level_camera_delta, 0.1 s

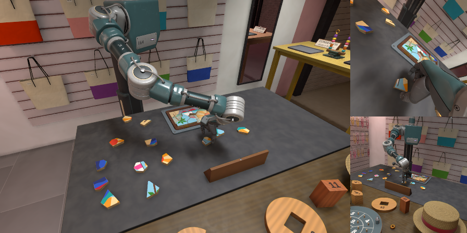R 129 527 595, 0 100 0, -42 0 91, 35, tips 15 12 125, 15 82 126, 6 43 74, -10 40 66, -21 39 59. Base. Camera 562, -2 58 82, 100 3 0

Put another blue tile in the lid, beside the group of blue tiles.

R499508500499499500494t500504500i500495500m500500500r500500500l500500500 B500500500
